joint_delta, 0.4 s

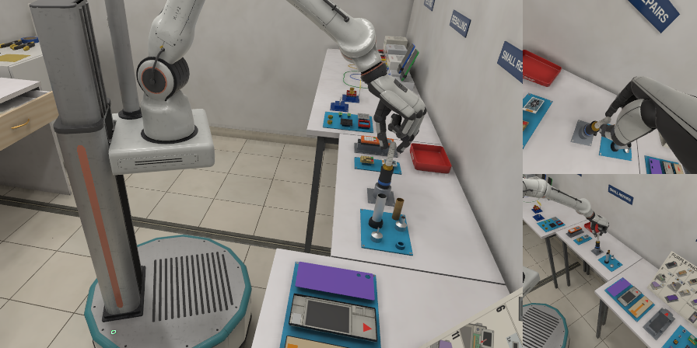R joints 25 19 105 -27 24 23, 648 -283 174, 0 -1 -100, 80 -60 1, 10, tips 22 43 177, 22 85 178, 9 63 90, -14 60 81, -31 59 73. Torso joints 517. Camera 97 -1083 621, 20 83 -52, 98 -21 3

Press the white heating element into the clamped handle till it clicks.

R500481487517535464503t500499500i500504500m500499509r500497510l500498509
